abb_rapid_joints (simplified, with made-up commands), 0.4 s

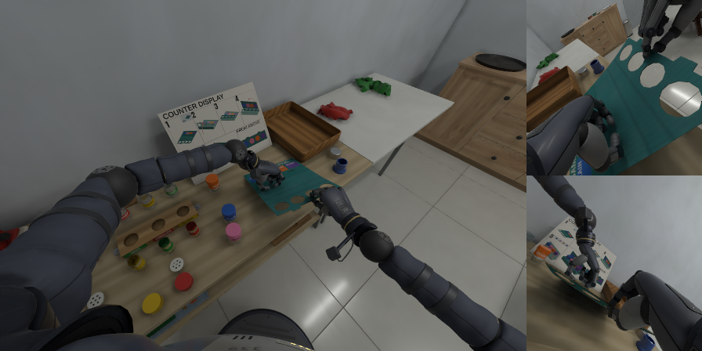R joints 10 46 -44 116 -22 -16 63, 506 -97 122, 57 39 -72, 59 41 69, 0, tips 16 42 123, 17 53 123, 6 45 63, -10 43 56, -22 42 51. L joints 62 30 -81 78 86 -45 -13, 570 46 64, -15 -10 -98, -57 82 0, 5, tips 17 -32 106, 18 -62 108, 6 -43 74, -10 -40 66, -21 -39 59. Torso joints 749. Base. Camera 127 12 657, 64 10 -76, 15 -99 0
T_ROB_R: MoveAbsJ [10.3,45.8,-44.2,115.6,-22.3,-15.6,62.7], v10, fine, tool0;
T_ROB_R: g_MoveTo 0.0;
T_ROB_R: Set_thumb [15.7,41.8,122.9];
T_ROB_R: Set_index [16.7,53.2,123.2];
T_ROB_R: Set_middle [6.3,45.0,63.2];
T_ROB_R: Set_ring [-10.0,43.1,55.9];
T_ROB_R: Set_little [-21.7,41.7,51.0];
T_ROB_L: MoveAbsJ [62.5,30.0,-81.3,77.6,86.2,-45.0,-12.9], v10, fine, tool0;
T_ROB_L: g_MoveTo 5.4;
T_ROB_L: Set_thumb [17.0,-32.3,106.2];
T_ROB_L: Set_index [17.9,-62.0,107.7];
T_ROB_L: Set_middle [6.4,-43.3,74.0];
T_ROB_L: Set_ring [-9.8,-40.4,66.1];
T_ROB_L: Set_little [-21.3,-38.7,59.2];
Set_torso [748.9];
Set_base [0.0,0.0,0.0];

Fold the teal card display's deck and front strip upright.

T_ROB_R: MoveAbsJ [16.0,46.4,-50.4,113.5,-17.7,-18.8,61.2], v80, fine, tool0;
T_ROB_R: Set_thumb [19.3,67.5,110.0];
T_ROB_R: Set_index [21.5,31.4,111.3];
T_ROB_R: Set_middle [6.3,45.0,63.0];
T_ROB_R: Set_ring [-10.1,43.3,55.7];
T_ROB_R: Set_little [-21.0,40.8,51.6];
T_ROB_L: MoveAbsJ [59.8,28.6,-81.3,74.4,85.9,-42.9,-15.7], v80, fine, tool0;
T_ROB_L: g_MoveTo 5.2;
T_ROB_L: Set_thumb [18.0,-32.3,106.2];
T_ROB_L: Set_index [17.8,-61.5,107.3];
T_ROB_L: Set_middle [6.4,-43.8,74.0];
T_ROB_L: Set_ring [-9.8,-40.4,66.3];
T_ROB_L: Set_little [-21.0,-38.8,59.2];
Set_base [0.1,0.0,0.0];
